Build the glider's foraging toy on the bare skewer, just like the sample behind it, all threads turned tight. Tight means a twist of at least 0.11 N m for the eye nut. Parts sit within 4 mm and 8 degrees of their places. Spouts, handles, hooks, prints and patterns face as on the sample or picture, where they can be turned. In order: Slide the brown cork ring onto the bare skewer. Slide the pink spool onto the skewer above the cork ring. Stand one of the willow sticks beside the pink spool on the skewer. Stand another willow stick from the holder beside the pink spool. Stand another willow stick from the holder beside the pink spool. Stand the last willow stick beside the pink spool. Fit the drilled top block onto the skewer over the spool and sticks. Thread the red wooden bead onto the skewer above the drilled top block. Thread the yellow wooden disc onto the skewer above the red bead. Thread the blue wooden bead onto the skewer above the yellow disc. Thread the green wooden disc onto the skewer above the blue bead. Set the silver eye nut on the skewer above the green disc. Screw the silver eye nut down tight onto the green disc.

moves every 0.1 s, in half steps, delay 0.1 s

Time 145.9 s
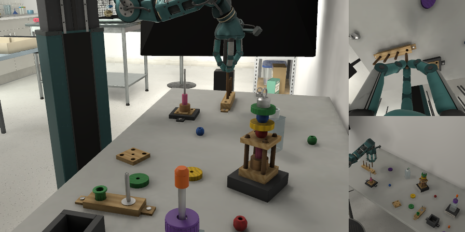C519 R543554536500600500413500450004t500490652i509505652m491505652e466507546

R483492466500514500500
R475488451500520500500
R464486433500526500500
R455482423499530502500
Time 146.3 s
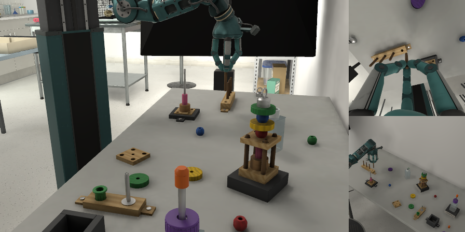C519 R540552529500600500409500458004t500490652i509505652m491505652e463507545

R443478426499534502500
R435478440500538500500
R422478461500538500500
R414478482499538502500
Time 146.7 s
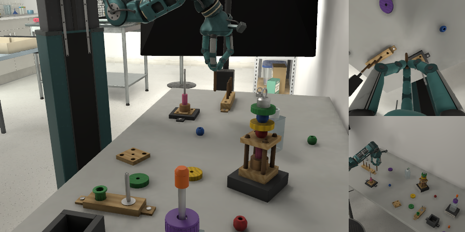C519 R529548515500600501402500481004t500490652i509505652m491505652e457509543

R403478502499538502500
R402484514499536502500
R415514518499528502500
R437550514499522502500
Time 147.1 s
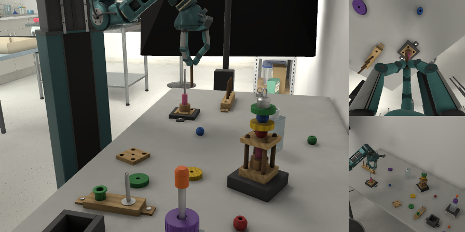C519 R510544514500600501400500508004t500490652i509505652m491505652e443513549

R467576506
R489582501
R500564500500500500500
R502540501
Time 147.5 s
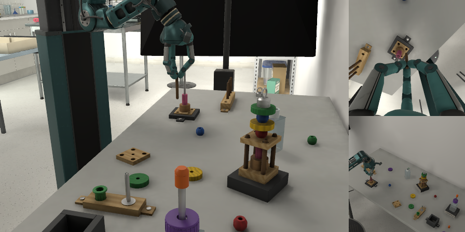C519 R501557516499600501402499517004t500490652i509505652m491505652e432515556

R500518500
R500506500
hold
hold
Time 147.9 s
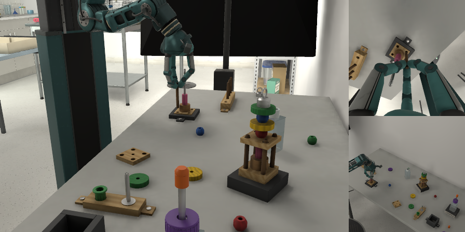C519 R501562516500600501402500517004t500490652i509505652m491505652e432515557

hold
R500500500
R500504500
R500510500
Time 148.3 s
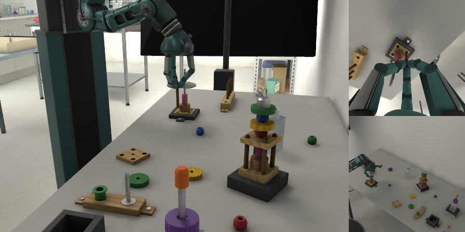C519 R501562516500600501402500517004t500490652i509505652m491505652e432515557

R500516500
R500518500
R500518500
R500516500
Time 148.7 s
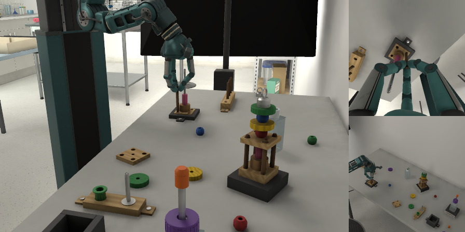C519 R501565515500600501402500517004t500490652i509505652m491505652e431515557

R499514502
R500514500
R502510501
hold
